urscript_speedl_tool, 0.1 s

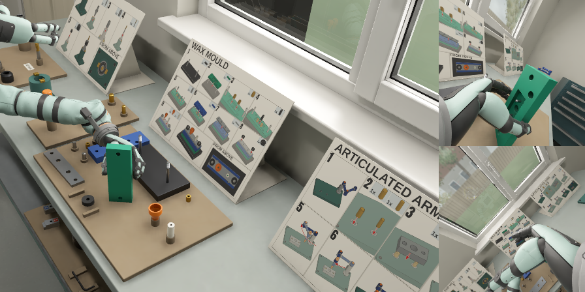R -304 326 782, -8 18 98, 92 40 1, 81, tips 13 -10 103, 18 89 104, 3 90 105. L -171 732 869, 1 31 -95, -100 0 -2, 61, tips 13 -3 105, 18 -78 106, 3 -75 105. Camera 827, 5 59 81, 100 -9 0

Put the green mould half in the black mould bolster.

speedl(in_tool([0.000, 0.000, 0.000, 0.00, 0.00, 0.00]), a=5) # right
rq_move(0) # right
set_thumb([0.000, 0.000, 0.000]) # right
set_index([0.000, 0.000, 0.000]) # right
set_middle([0.000, 0.000, 0.000]) # right
speedl(in_tool([0.000, 0.000, 0.000, 0.00, 0.00, 0.00]), a=5) # left
rq_move(87) # left
set_thumb([0.000, -0.013, 0.000]) # left
set_index([0.000, 0.000, 0.000]) # left
set_middle([0.000, 0.013, 0.000]) # left
